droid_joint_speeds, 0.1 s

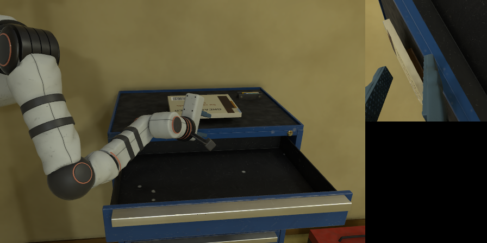R joints -15 33 115 19 -35 -78, 495 -303 998, 89 8 -45, -45 -9 -89, 50. Torso joints 876. Camera -221 -803 1415, 71 58 -40, 63 -78 0

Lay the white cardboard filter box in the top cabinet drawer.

[0.46, -0.07, -0.06, 1.15, -0.44, -1.19, 0.48, 0.000]
